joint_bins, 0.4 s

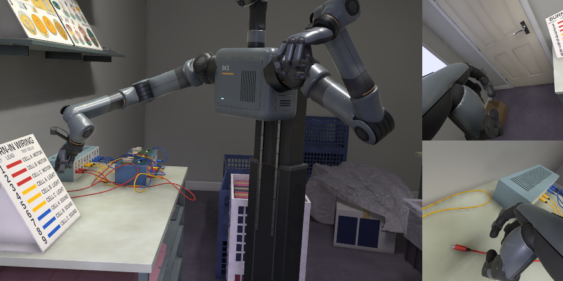R joints 36 61 -44 71 -145 85 -46, 582 -475 904, 31 -5 -95, -34 -94 -7, 10, tips 18 27 107, 26 65 109, 6 44 75, -13 40 66. L joints -7 57 56 136 81 -99 13, 392 440 1297, 20 -2 -98, -97 11 -20, 10, tips 18 -28 107, 26 -65 109, 6 -44 75, -13 -40 67. Torso joints 768. Base. Camera 1235 1110 1307, -66 -74 -16, -75 66 4

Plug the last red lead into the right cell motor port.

146 97 106 64 124 94 119 28 128 128 128 128 128 128 128 128 128 128 128 128 128 128 129 128 128 128 128 27 128 128 128 128 128 128 128 128 128 128 128 128 128 128 128 128
